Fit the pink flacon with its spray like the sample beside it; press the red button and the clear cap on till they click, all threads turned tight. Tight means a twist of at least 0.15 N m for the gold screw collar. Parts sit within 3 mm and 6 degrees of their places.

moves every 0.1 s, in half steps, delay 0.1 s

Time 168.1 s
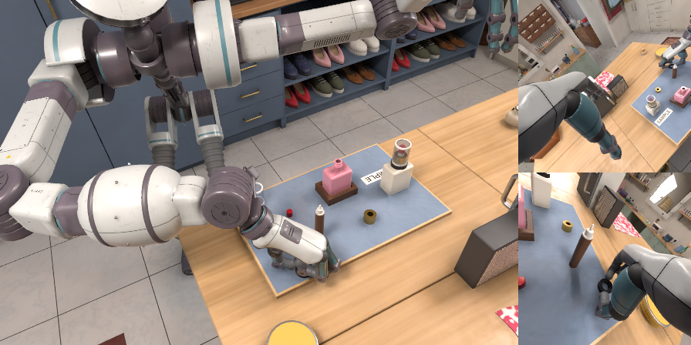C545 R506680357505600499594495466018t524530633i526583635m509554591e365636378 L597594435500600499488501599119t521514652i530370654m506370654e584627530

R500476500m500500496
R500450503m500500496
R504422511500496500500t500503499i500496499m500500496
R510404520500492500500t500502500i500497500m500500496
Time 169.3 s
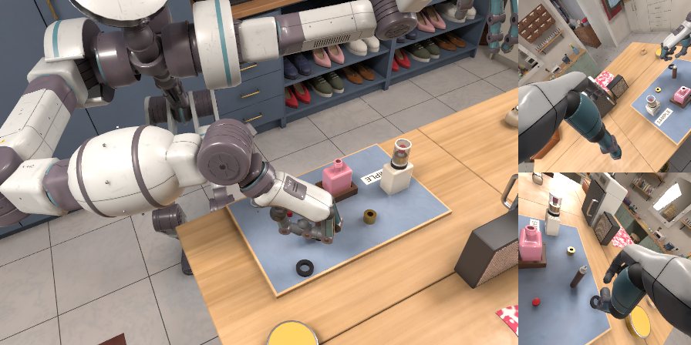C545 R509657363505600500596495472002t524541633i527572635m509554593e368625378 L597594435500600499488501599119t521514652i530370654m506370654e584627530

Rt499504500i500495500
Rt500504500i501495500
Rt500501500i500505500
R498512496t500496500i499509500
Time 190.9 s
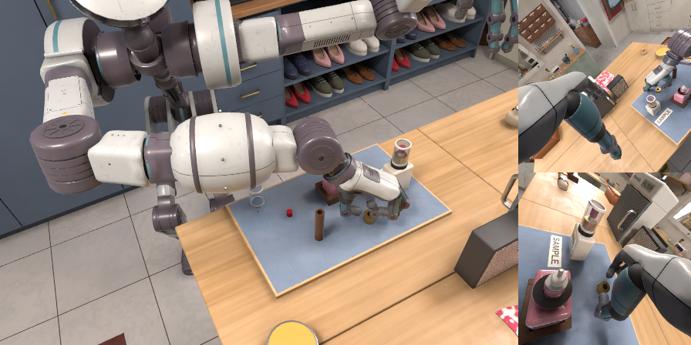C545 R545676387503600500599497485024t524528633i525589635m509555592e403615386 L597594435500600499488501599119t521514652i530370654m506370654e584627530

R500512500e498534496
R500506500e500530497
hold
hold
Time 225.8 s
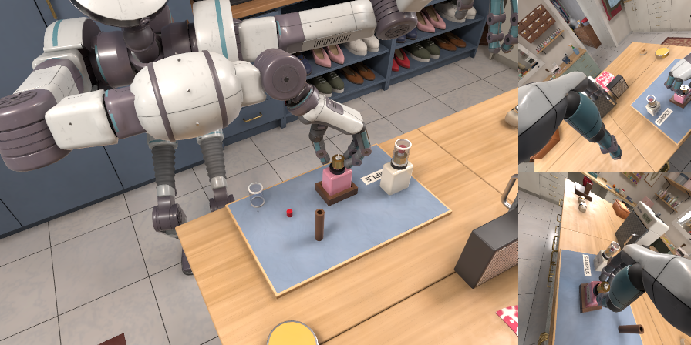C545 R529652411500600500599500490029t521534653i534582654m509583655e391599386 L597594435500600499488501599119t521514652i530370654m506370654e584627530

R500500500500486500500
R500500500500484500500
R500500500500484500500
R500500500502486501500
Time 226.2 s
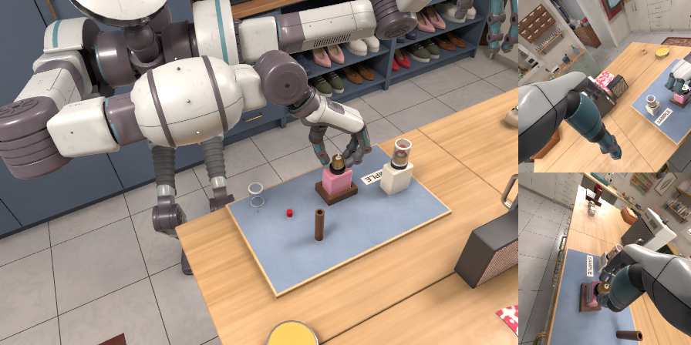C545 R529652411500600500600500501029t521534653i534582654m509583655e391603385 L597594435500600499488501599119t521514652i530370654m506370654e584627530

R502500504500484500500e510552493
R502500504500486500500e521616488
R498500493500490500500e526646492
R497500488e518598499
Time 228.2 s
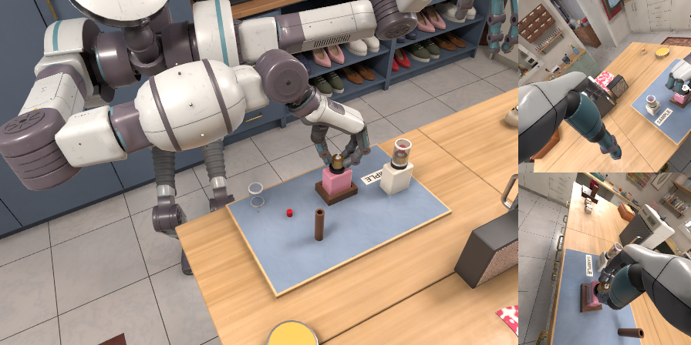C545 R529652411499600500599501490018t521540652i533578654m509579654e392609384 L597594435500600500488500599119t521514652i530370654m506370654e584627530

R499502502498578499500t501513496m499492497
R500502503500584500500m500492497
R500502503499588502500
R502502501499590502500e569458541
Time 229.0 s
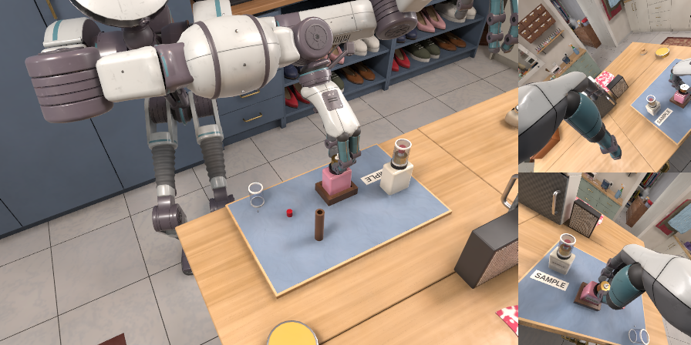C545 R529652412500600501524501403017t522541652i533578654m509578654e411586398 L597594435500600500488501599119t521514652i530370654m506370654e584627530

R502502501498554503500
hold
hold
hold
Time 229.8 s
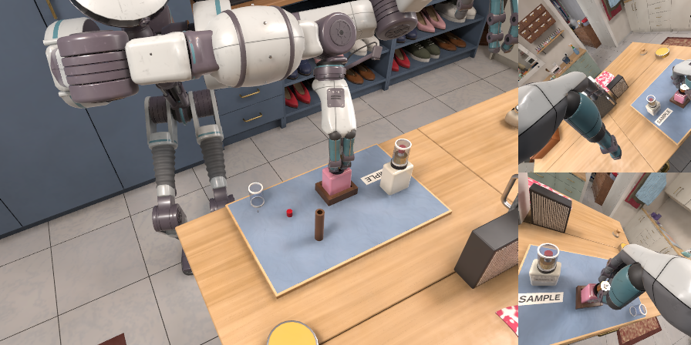C545 R529652412499600500492500400017t522541652i534578654m509578654e422584406 L597594435500600499488501599119t521514652i530370654m506370654e584627530

Ri500501500m500501500
R500502500502498501500
R500502500502490501500t500500499i500501500m500501500
R498500499500476500500t500499500i500501500m500501500
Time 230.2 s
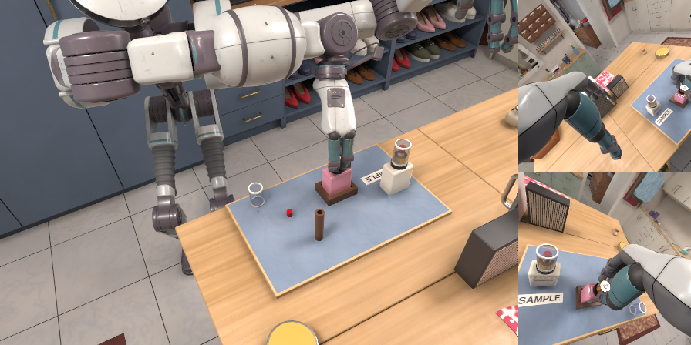C545 R529652412499600500491500400021t522539652i534579655m509580655e423584406 L597594435500600499488501599119t521514652i530370654m506370654e584627530

R497500500501444498500t500497500i499503500m500503500
R497500500501412498500
R496498499501396498500i499502500
R496498499501394498500
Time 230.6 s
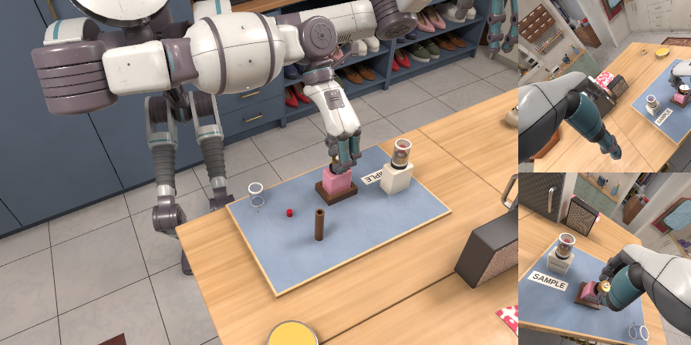C545 R529652412498600500537500407026t522536652i533583655m509582655e413585400 L597594435500600499488501599119t521514652i530370654m506370654e584627530

R497500498504400498500e414540449
R498502499504406498500i501499500e429524465
R500500500504412498500
R500498500502418497500e460554470
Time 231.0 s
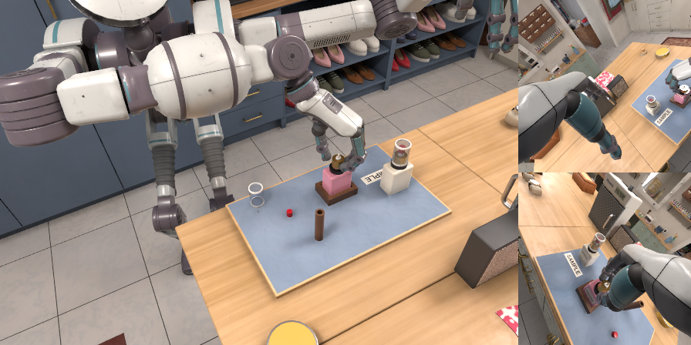C545 R529652412498600499589501454027t522536652i533583655m509583655e396591390 L597594435500600499488501599119t521514652i530370654m506370654e584627530

R501500496504424498500
R501500496504448498500
hold
R500498503501496498500
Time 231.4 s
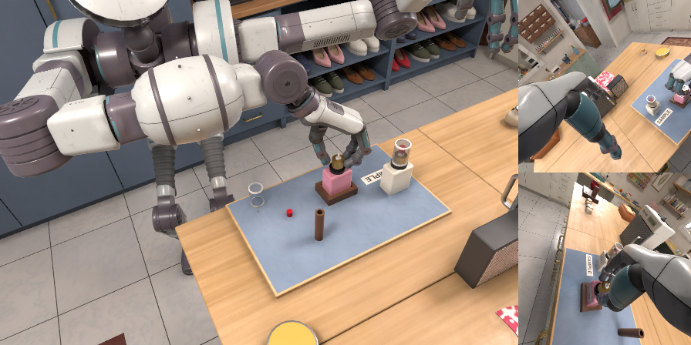C545 R529652411499600500600501497027t522536652i534582655m509583655e391602385 L597594435500600500488501599119t521514652i530370654m506370654e584627530

R500498503500500500500t500498501
Ri500498500m500499500
R501500498500502500500t500502501i500495500m500495500
R501500498500506500500t500504500i500494500
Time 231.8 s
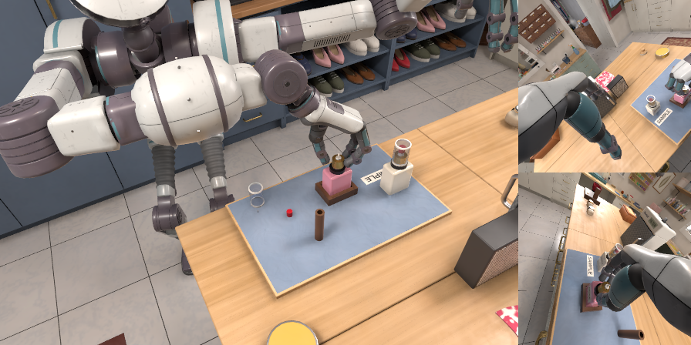C545 R529652412500600500600500497028t522534653i534581655m509583655e391603385 L597594435500600499488501599119t521514652i530370654m506370654e584627530

R498500499500508500500t500505500m500498500
Rt500501499i499499499m500499499
R497500500500504500500t500505499i499498499m500497499
R500500500500504500500t501510497i499495498m500493497
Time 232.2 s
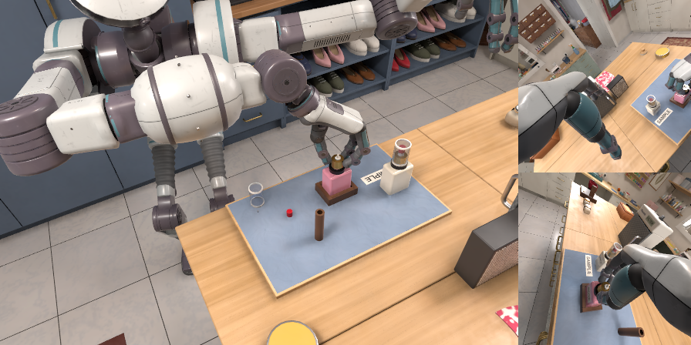C545 R529652411500600500600500493021t522538653i534578655m509580655e391602385 L597594435500600499488501599119t521514652i530370654m506370654e584627530

R500500500500512500500t501512497
R500498500500522500500t501512496i499493498m499492497
R499498502500542500500t501512497
R500498503499564502500e520454520
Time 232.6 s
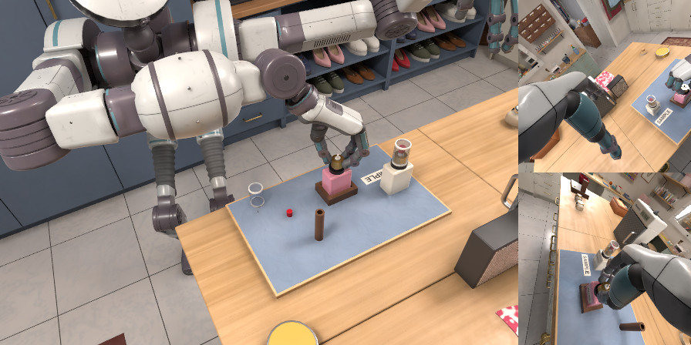C545 R529652411500600501598501481017t522540652i534576654m509579654e391599386 L597594435500600500488501599119t521514652i530370654m506370654e584627530

R500498503499578502500i499493498
R502500501499586502500t501514496e550462530
R502500501497590500500
R502500501497590500500
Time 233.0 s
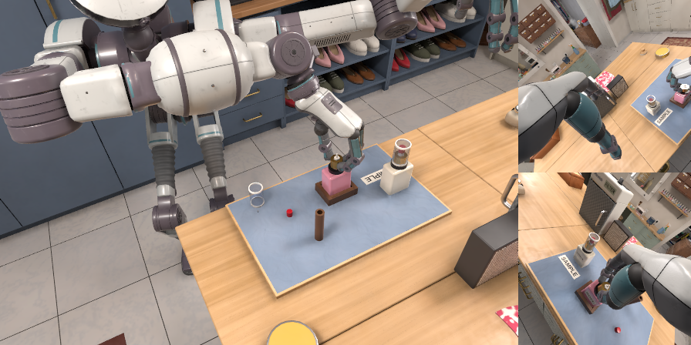C545 R529652411500600502572502431017t522540653i534576654m508579654e398590391 L597594435500600499488501599119t521514652i530370654m506370654e584627530

R502500501496590502500
R502500501498590503500
R502500501498590503500
R502500501498590503500
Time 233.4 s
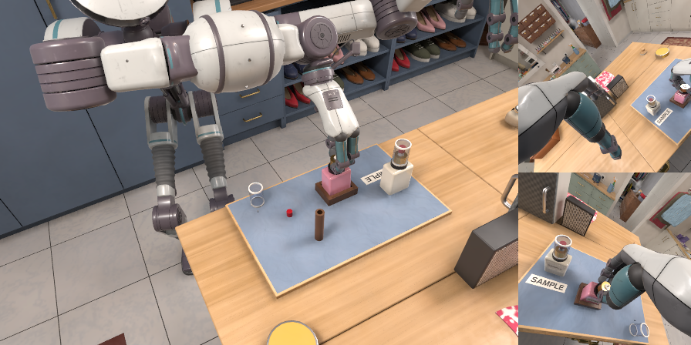C545 R529652411500600501515501401017t522540653i534576654m508579654e413583400 L597594435500600500488501599119t521514652i530370654m506370654e584627530

R502500501498572503500
R500500503499536502500
R499500502499510502500
Rt501510497i499494499m500493498
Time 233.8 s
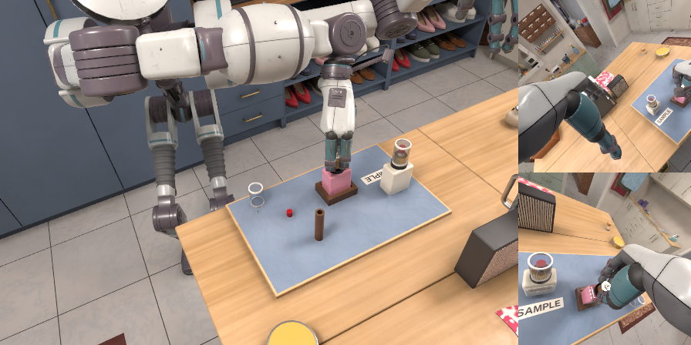C545 R530652412500600501475501403017t522540653i534576654m508579654e426583408 L597594435500600499488501599119t521514652i530370654m506370654e584627530

Rt501509498i499495499m500494498
Rt501510497
Rt500506499i499497499m500496499
R500500500500504500500t500501500i500499500m500499500
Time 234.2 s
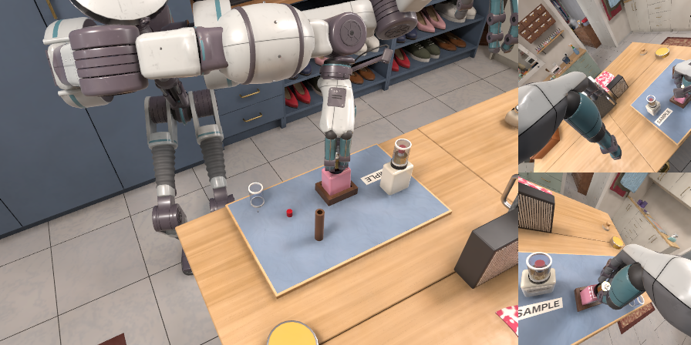C545 R529652412500600500475500403017t522540653i534576654m509579655e426583409 L597594435500600499488501599119t521514652i530370654m506370654e584627530

R498500499500506500500t500499500i500501500m500501500e506510499
hold
R500502500502496501500i500501499m500501499
R499500502500488500500t500499500i500501500m500502500
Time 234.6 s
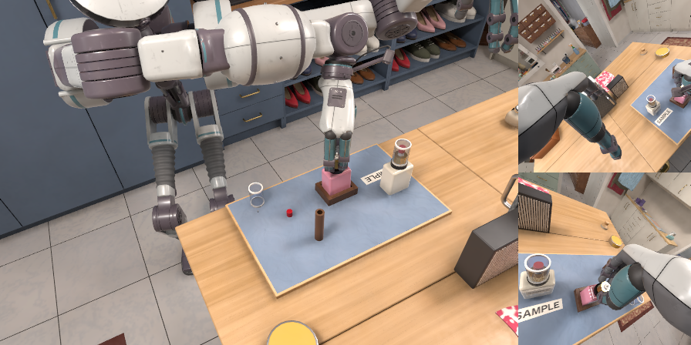C545 R529652411500600500473500404021t522538653i534578655m509580655e427584409 L597594435500600499488501599119t521514652i530370654m506370654e584627530

R499500502500470500500t500497500i500504500m500504500
R497498500501440498500t500496500i500504500m500503500
R496498499501416498500t500498500m500501500
R496500499501406498500
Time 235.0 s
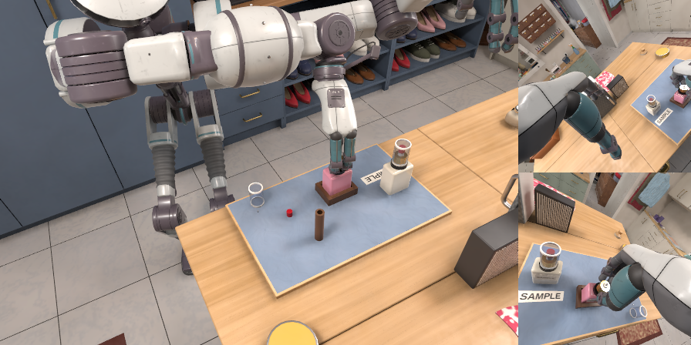C545 R529652412499600500504500400027t522535653i534582655m509583655e421584405 L597594435500600499488501599119t521514652i530370654m506370654e584627530

R497500498501404498500
R498500499501404498500i500499500
R498500499503404500500
R498500499504404498500e427554454
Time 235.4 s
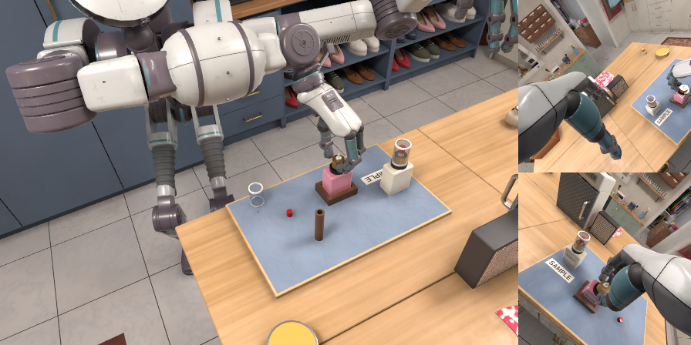C545 R529652412498600499567501426027t522535653i534582654m509583655e404588394 L597594435500600499488501599119t521514652i530370654m506370654e584627530

R497500498504406498500e439520472
R497500498504414498500e455506484
R500498497502422497500e475528484
R501500498502448497500i500499500
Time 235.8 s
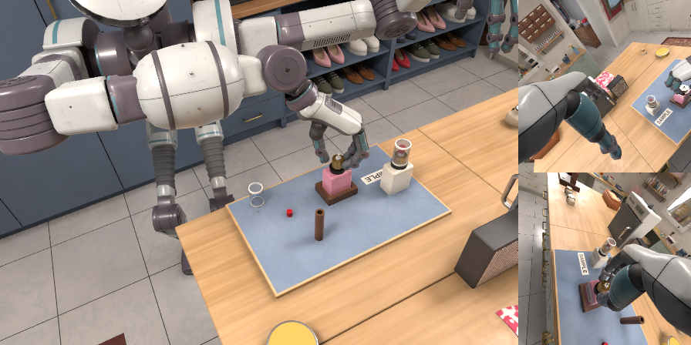C545 R528652411498600499598502481027t522535653i534582654m509583655e392593388 L597594435500600499488501599119t521514652i530370654m506370654e584627530

R502500497504478498500
R500500500503496500500
hold
Rm500499500
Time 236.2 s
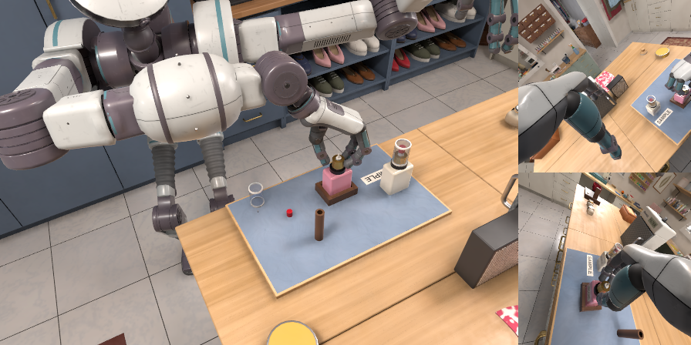C545 R529652411500600500600500497027t522535653i534581654m509583655e390598386 L597594435500600500488501599119t521514652i530370654m506370654e584627530

R502500501500502500500t500503500i500496500
R500500500500506500500t500504500i500495500
R500500500500506500500
R500500500500506500500t500499500i499500500
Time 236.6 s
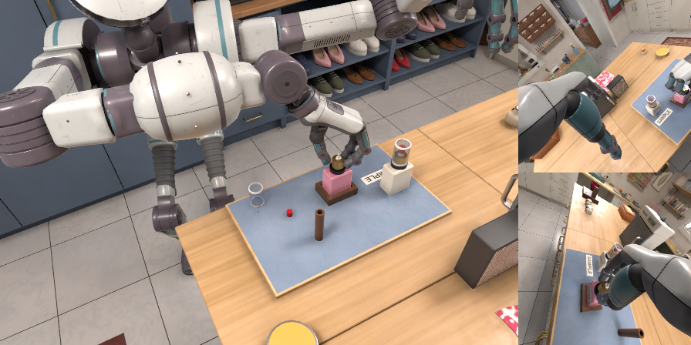C545 R529652411500600500600500495022t522538653i534578655m509583655e391598386 L597594435500600499488501599119t521514652i530370654m506370654e584627530

Rt500503499i499498499m500497499
R500500500500504500500t501508498i499495499m500494498
R500500500500512500500t501514496i499492498m500492497
R500500500500522500500t501509498i499495499m500495498
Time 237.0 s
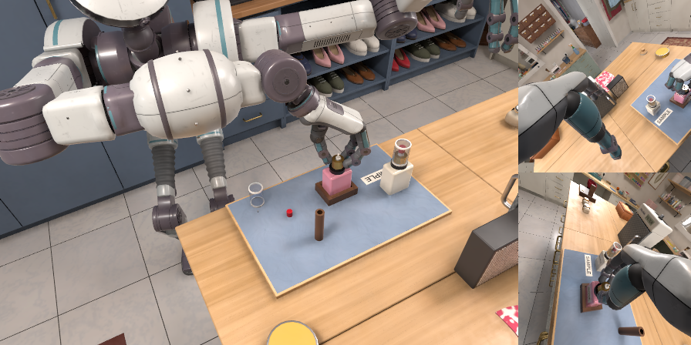C545 R529652411500600501600500491018t522540652i534577654m509580654e391597386 L597594435500600499488501599119t521514652i530370654m506370654e584627530

R499500502500542500500i499495499m500495499e508466513
R499498502500564500500e521472515
R500500500499578502500t501509497i499494498m500494498
R502500501499586502500t501511497m500493497
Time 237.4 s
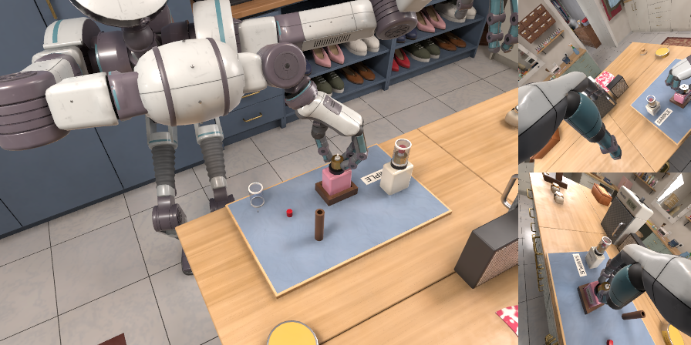C545 R529652411500600502590501457017t522541652i534576655m509580655e392591389 L597594435500600499488501599119t521514652i530370654m506370654e584627530

R502500501499590502500t501513496i499493497m500492497e567474534
R502500501497590500500i499494498
R502500501498590503500
R502500501498590503500
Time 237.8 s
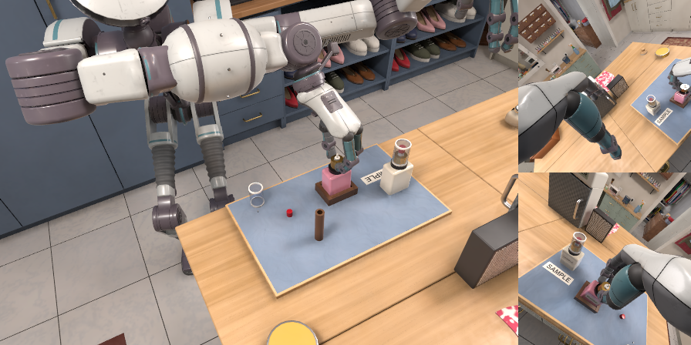C545 R529652411501600502546501411017t521541652i534575654m509580654e404585395 L597594435500600500488501599119t521514652i530370654m506370654e584627530

R502500501498590503500
R502500501498590503500
R502500501498572503500
R499500502498536503500
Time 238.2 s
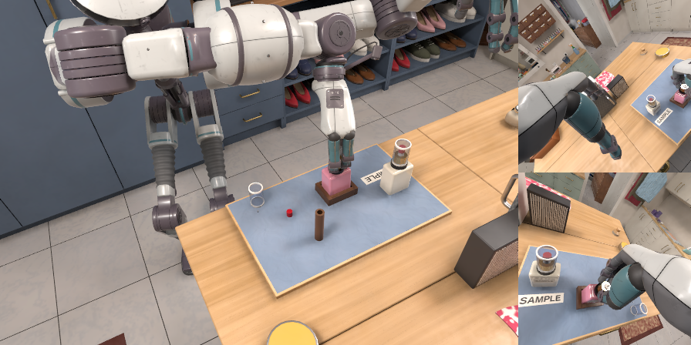C545 R530652412501600501484501401017t521541652i534576654m509580654e421582406 L597594435500600499488501599119t521514652i530370654m506370654e584627530

R497500500
hold
hold
hold
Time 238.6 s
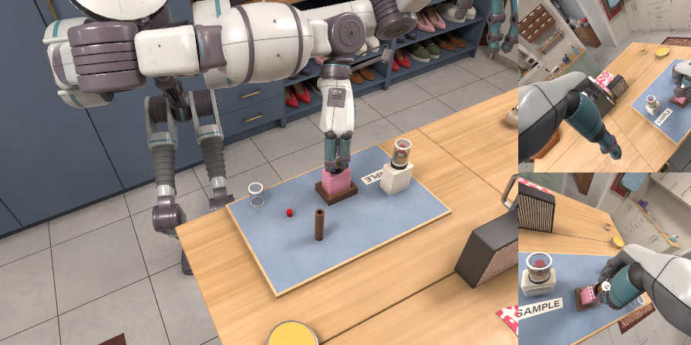C545 R529652412500600500475500403017t521541652i534576654m509580654e426582409 L597594435500600499488501599119t521514652i530370654m506370654e584627530

R500502500502504501500t502510498i499495499m499494498
R500500500502508501500t501503499i500498499m500498499
Rt500499500i500501500m500501500
R500502500500498500500
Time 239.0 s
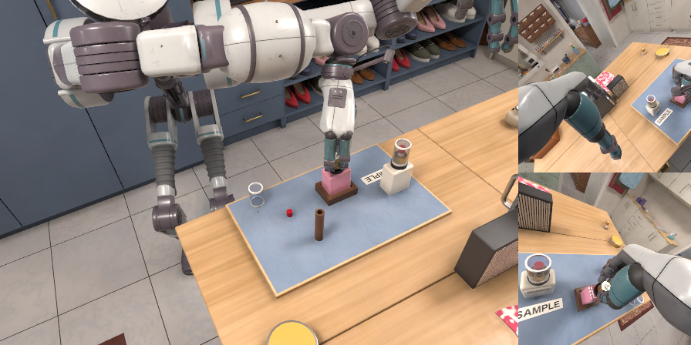C545 R529652412499600501472501404018t522540652i534576654m509580654e426582409 L597594435500600499488501599119t521514652i530370654m506370654e584627530

R500502500500490500500t500499500i500501500m500501500
R497500500500478500500i500501500m500501500
R497500500500448500500t500497500i500503500m500503500
R497500500501420498500
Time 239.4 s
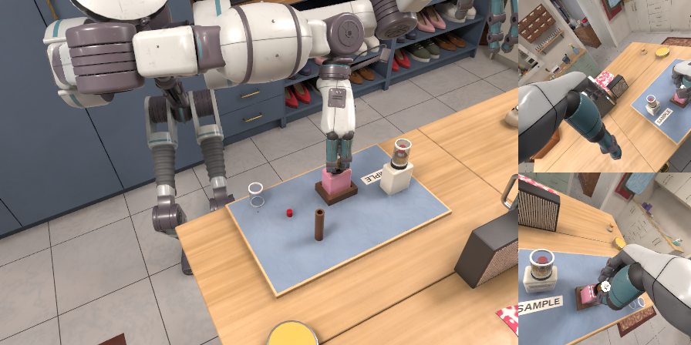C545 R530652412499600501484501401021t522538652i534578654m509582654e425582409 L597594435500600499488501599119t521514652i530370654m506370654e584627530

R496498499501408498500i499502500
R496498499502404497500m500499500
R498500499502404497500
R498500499502404497500
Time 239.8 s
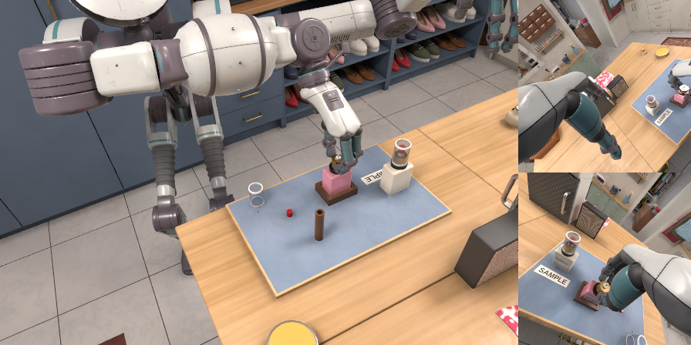C545 R529652412498600501548501413026t522536652i534581654m509583654e409583398 L597594435500600499489501599119t521514652i530370654m506370654e584627530

R498500499502406497500i500499499
R497500498502408497500e434538464
R497500498502414497500e450534473
R500496497502420497500i500499500
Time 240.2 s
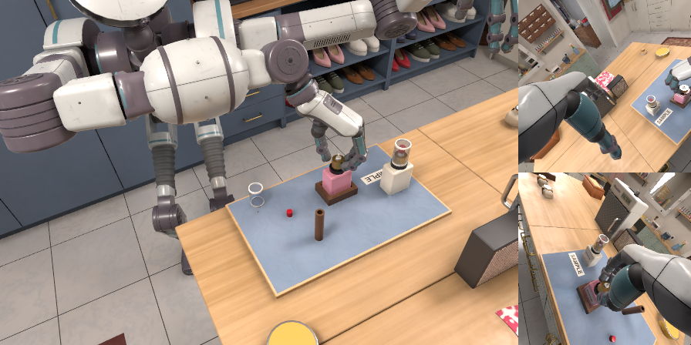C545 R529652411498600500592501462025t522536652i534581654m509583654e395593389 L597594435500600499488501599119t521514652i530370654m506370654e584627530

R501498498504436498500i500498500
R501500496504466498500
hold
R499498502500498500500
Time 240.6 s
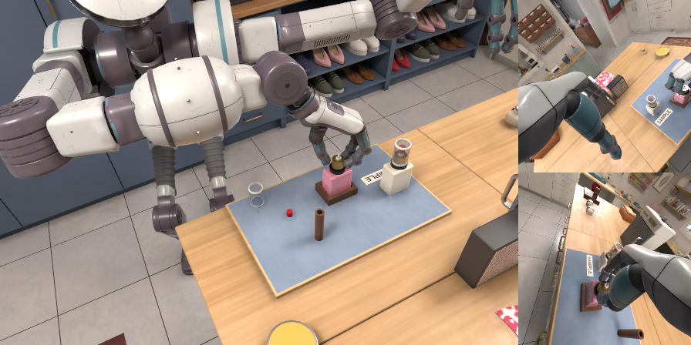C545 R529652411500600501600500497025t522536652i534580654m509583654e391602385 L597594435500600500488501599119t521514652i530370654m506370654e584627530

R500500503
hold
R500500500500502500500t500500501i500502501
R500500500500506500500t500502501
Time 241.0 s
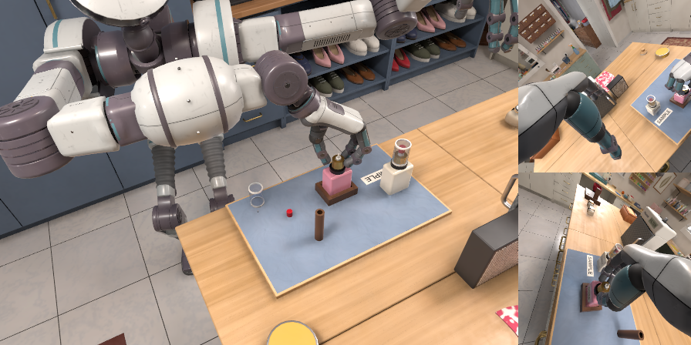C545 R529652411499600501600501498025t522536652i534580654m509583654e391603385 L597594435500600499488501599119t521514652i530370654m506370654e584627530

R500500500500508500500t500503501
Rt499500500i500499500
R500500503500504500500t500504499i499496499m500497499
R502500501500504500500t501509497i499493498m500494498
